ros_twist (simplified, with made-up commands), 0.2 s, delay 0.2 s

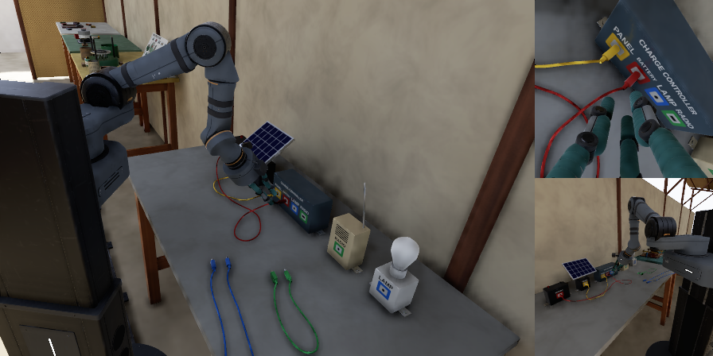R 337 -442 85, 39 -47 -79, 51 -60 62, 24. Base. Camera -638 -494 690, 87 6 -48, 10 -99 7

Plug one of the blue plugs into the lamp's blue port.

twist: {linear: {x: -0.160, y: 0.030, z: -0.004}, angular: {x: 0.09, y: 0.07, z: 0.69}}
gripper: {position: 0.024}
cmd_vel: {linear: {x: 0.000, y: 0.000}, angular: {z: 0.00}}
